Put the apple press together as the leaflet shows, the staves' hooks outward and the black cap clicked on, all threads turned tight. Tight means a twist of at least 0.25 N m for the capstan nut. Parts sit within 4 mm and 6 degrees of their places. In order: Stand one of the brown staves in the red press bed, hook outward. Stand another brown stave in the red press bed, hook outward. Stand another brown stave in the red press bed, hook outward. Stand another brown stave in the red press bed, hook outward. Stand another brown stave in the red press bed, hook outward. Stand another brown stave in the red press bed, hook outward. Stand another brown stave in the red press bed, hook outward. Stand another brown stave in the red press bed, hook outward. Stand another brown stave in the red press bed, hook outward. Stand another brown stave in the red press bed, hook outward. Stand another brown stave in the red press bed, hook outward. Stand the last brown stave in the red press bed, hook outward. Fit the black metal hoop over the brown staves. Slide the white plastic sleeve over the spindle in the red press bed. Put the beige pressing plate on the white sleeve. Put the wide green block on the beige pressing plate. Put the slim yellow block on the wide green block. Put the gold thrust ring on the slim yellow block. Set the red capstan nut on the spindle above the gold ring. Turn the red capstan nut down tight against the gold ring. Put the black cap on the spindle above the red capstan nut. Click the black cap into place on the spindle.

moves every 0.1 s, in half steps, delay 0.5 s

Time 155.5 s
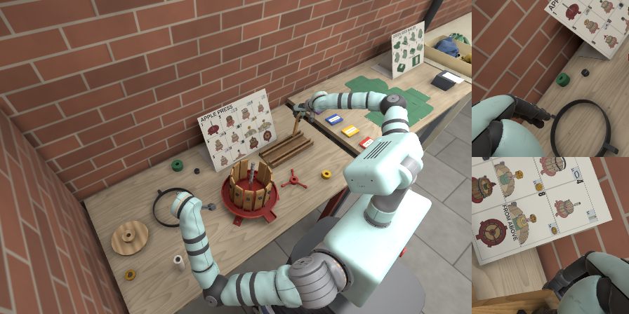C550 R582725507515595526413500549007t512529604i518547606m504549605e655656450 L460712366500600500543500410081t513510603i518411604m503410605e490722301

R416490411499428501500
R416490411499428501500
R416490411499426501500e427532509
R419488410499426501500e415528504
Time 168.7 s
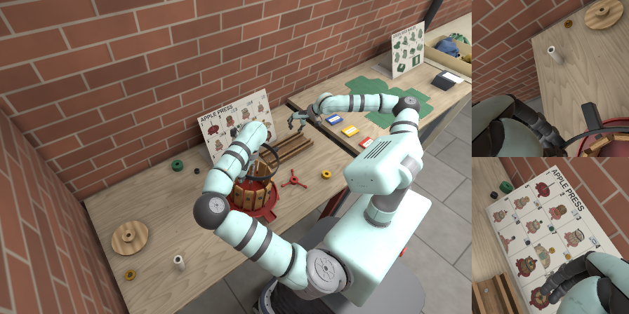C550 R574712475500600499413500549025t513521605i518558606m504559605e665656446 L510693392517592536540460582000t512467604i518457604m505453605e487646328

R439484401486528512500 L503544497t508463474m500517489
R439486401486526512500 L500534497
R443488405488526511500e424482509 L500528497
R452490419491524510500e428484505 L500526497
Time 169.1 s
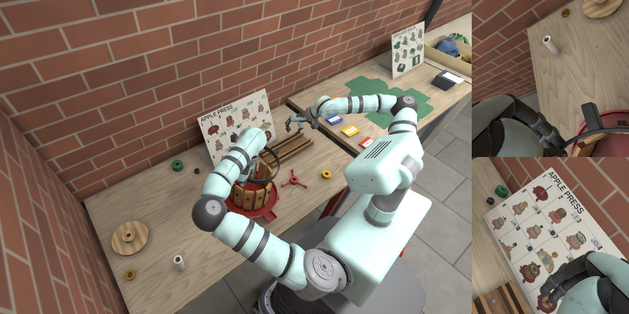C550 R567710464496600494419500559028t512519605i518559606m504559605e660655448 L512704394520590538537457582000t513467604i518457604m505453605e484656330

R463496437492518512500e442492501 L503524497m502515491
R480512463493510507500e462502500 L503514497
R495526485497504503500e483510504 Lt504463474m502512492
R501520496
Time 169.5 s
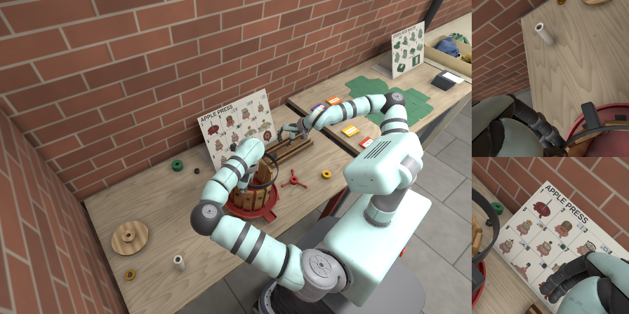C550 R554707443486598487432500573028t512519605i518559606m504560605e645653450 L512713394521590539536456582000t514467604i518457604m503454604e483662331

Li498524486m502510494
hold
hold
R499514501503498500500 Lt502463474i498525485
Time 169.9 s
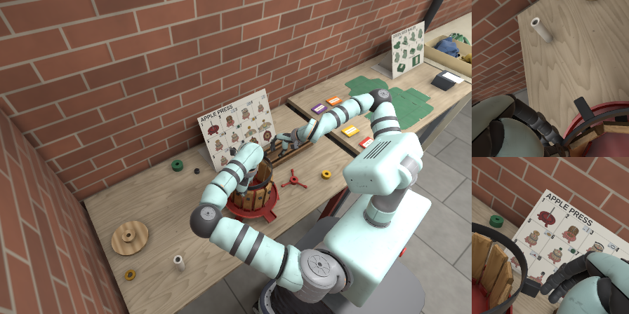C550 R546708432479596484441500581028t513519605i518559606m504560605e637653451 L512718394521590539536456583000t517467604i518455605m503457602e483665331

R496528504503496500500t500501500i500498500
R496534502t500502500m500498500
R501534499 Lt501463475m502509495
R503520497
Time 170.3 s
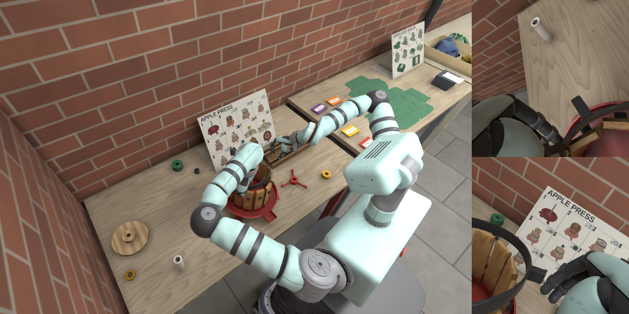C550 R547709432478596484441500581028t513519605i518559606m504560605e636653451 L512718394521590539536456582000t517466603i518455605m503458602e483665331

hold
hold
R501502499t500503500i500496500m500497500 Lt500463475
Rt500505500i500493500m500495500
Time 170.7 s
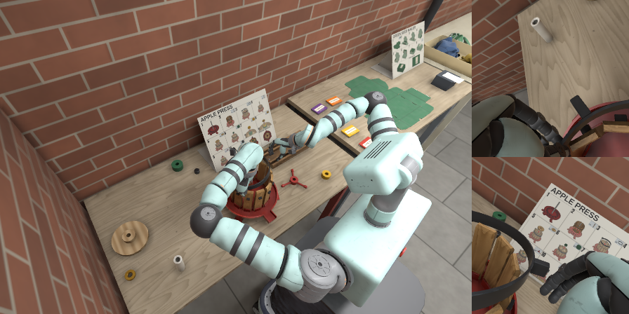C550 R546715433479597485440499580026t513520605i518558606m504559605e635657452 L512718394521590539536456583000t517466603i517455605m503458602e483665331

Rt500505500i500493500m500495500
Rt500505500i500493500m500495500
Rt500505500i500493500m500495500
Rt500505500i500493500m500495500
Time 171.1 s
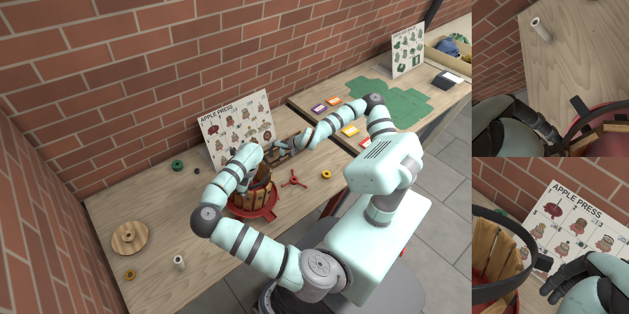C550 R546717433479596485440499580024t513521605i518557606m504558605e635658452 L512717394521590539536456582000t516466603i517455605m502459602e483664331

Rt500505500i499494499m500495500
Rt500505500m500494500 Lt500463475
Rt500505500m500494500
Ri500499500m500499500
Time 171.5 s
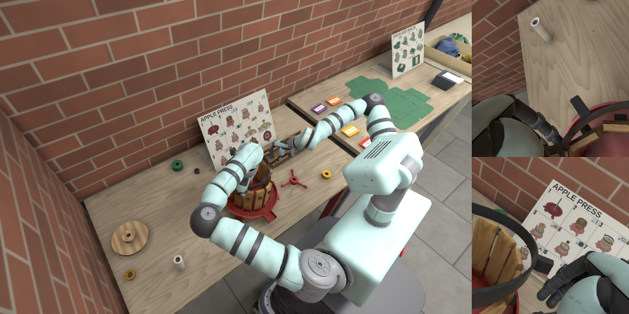C550 R546717433479596485440499580011t513527605i518549606m504551605e635658452 L512718394521590539536456582000t516466604i517455605m502458602e483665331

Rt500506498i500496499m500499499
Rt501510496i500492497m500497498 Lt499463475m503510494
Rt501513495i499490496m500495498
Rt501504499i499496499m500499500
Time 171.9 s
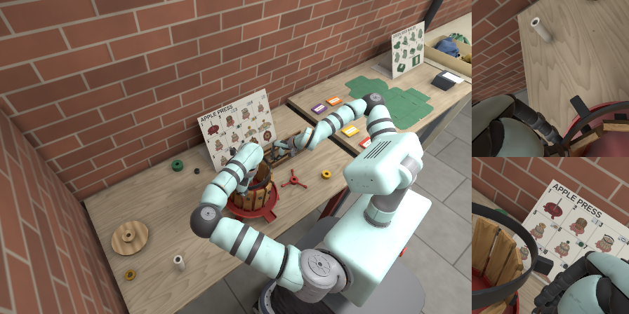C550 R546717433479597485440499580000t513532605i517543605m504545606e635658452 L512718394521590539536456582000t515466604i517455605m502458602e483664331

R500498497t501503499i499498499
R493486507499494499500t501498500i500503501m500504501
R485472519496486496500t500490500i501511501m500512501
R472462528494478492500t500484500i501515500m500516500
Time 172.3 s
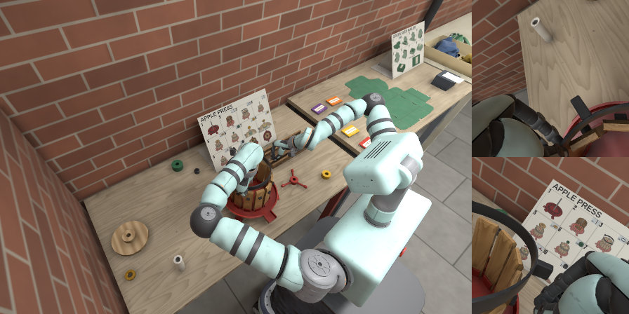C550 R546717433479596485440499580000t512536604i518542605m504542605e635658452 L512718394521590539536456582000t515466604i517455605m502457603e483664331

R459460530492472490500t500486500i500516500m500513500
R453470522491472492500i499509499
R457486515493476493500m500503500
R475508507496484496500 Lt499463474m503512493
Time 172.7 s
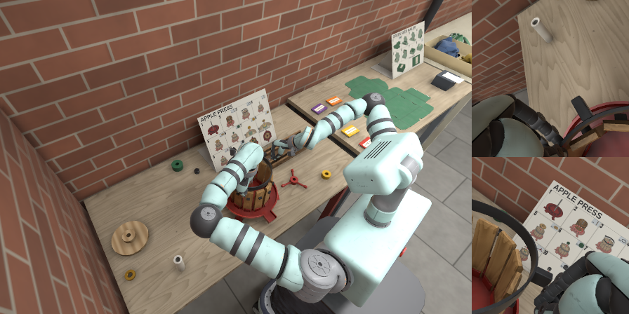C550 R545715434480597483437501578000t512534604i518544606m504544605e636656452 L512717394521590539536456582000t514466604i518455605m502457603e483664331

R492524500
R500518497
hold
R503502497
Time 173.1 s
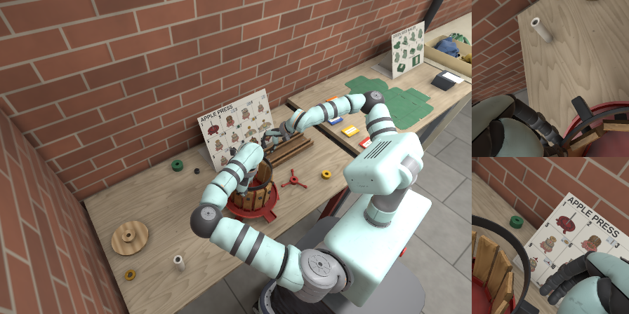C550 R536707440491596474424510564027t512520604i518559606m504559606e630655451 L512717394521590539536456582000t514466604i518455605m502457603e483664331

hold
hold
hold
hold
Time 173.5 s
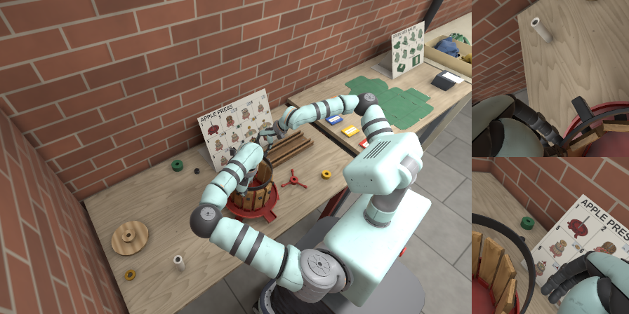C550 R533710440494596472421512560028t512519604i517559605m504559605e628657452 L512717394521590539536456582000t513466603i518455605m502456603e483664331

R503500500
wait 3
R512502492506506505500
R522506485511510512500
R521514486508510512500
